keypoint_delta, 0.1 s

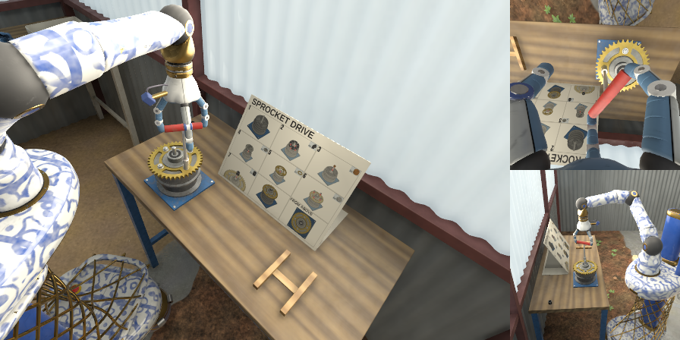R -150 481 600, -1 99 -10, -33 9 94, 113, tips 0 -74 147, 55 24 149, -55 24 148. Base. Camera 756, 5 72 69, 100 -7 0

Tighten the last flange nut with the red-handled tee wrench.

R487501486463506518542495504t500500500i472496499m527495499
